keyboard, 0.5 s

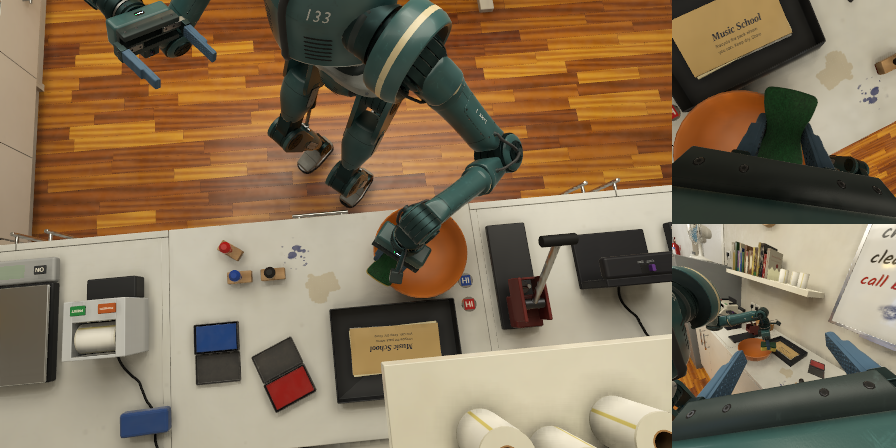R -263 648 406, 72 7 -69, -60 -42 -68, 110. L 120 957 100, -17 96 -24, -83 -1 56, 46. Camera 1080, 0 98 20, 100 0 0

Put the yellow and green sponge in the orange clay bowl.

L> d79 f46 w30 q18 x3
